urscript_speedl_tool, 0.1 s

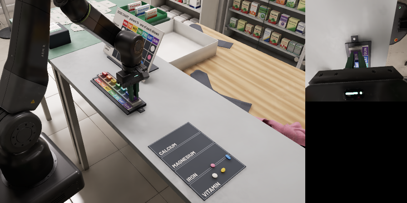R -77 683 858, 0 100 0, -78 0 -62, 12. Base. Camera 729, 0 64 77, 100 1 0

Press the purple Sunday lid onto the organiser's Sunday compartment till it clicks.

speedl(in_tool([0.001, -0.001, 0.035, 0.00, 0.00, 0.00]), a=5)
rq_move(255)
set_base([0.000, 0.000, 0.00])
